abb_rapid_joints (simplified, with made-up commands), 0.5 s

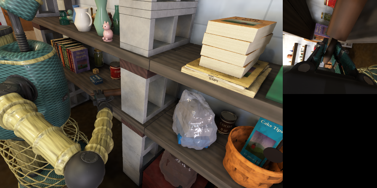R joints 88 33 68 135 13 -18 -32, 327 177 75, -50 86 -9, 1 -10 -100, 22. Torso joints 430. Camera 699 -748 701, -6 84 -54, 99 10 5
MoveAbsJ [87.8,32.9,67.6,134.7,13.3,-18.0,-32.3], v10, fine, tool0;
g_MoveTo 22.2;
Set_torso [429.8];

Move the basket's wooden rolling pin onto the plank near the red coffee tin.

MoveAbsJ [79.5,21.0,76.2,129.9,14.8,3.1,-33.9], v300, fine, tool0;
g_MoveTo 0.3;
